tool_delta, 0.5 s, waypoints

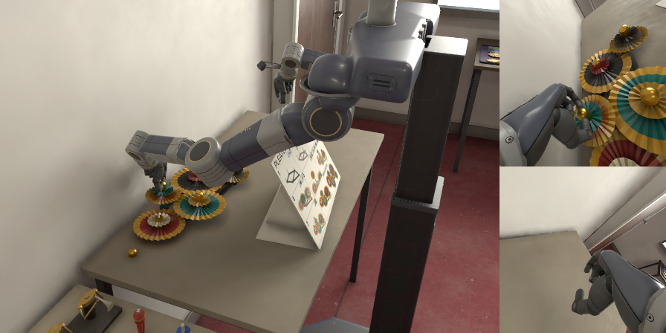R 112 734 1743, 0 100 -1, -16 1 99, 22, tips 17 21 106, 17 73 107, 7 43 74, -10 40 66, -21 39 60. L -278 855 1336, 0 100 0, -6 0 -100, 12, tips 18 -28 106, 18 -65 107, 6 -45 62, -10 -43 56, -22 -42 51. Base. Camera 1735, 0 50 86, 100 0 0

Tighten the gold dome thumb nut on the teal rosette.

R500501501t500500500i500500500m500501499r500500500l500500500 L500500501499500465506t499505501i499496500m500500500r500500500l501501501 B500500500
